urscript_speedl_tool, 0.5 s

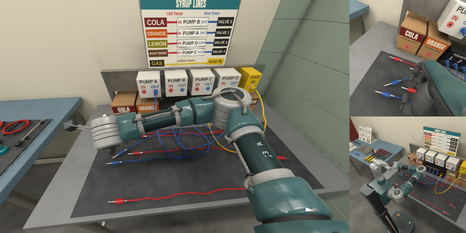R -236 424 308, -30 95 -4, 2 5 100, 17, tips 17 25 106, 17 69 107, 6 44 74, -10 40 66, -22 39 59. Base. Head -6 41. Camera 568, 0 66 75, 100 0 0

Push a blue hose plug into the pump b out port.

speedl(in_tool([-0.021, 0.000, 0.163, -0.02, -0.09, -0.28]), a=5)
rq_move(210)
set_thumb([0.000, 0.000, 0.000])
set_index([0.000, 0.000, 0.000])
set_middle([0.000, 0.000, 0.000])
set_ring([0.000, 0.000, 0.000])
set_little([0.000, 0.000, 0.000])
set_base([0.000, 0.000, 0.000])
set_head([0.00, 0.00])
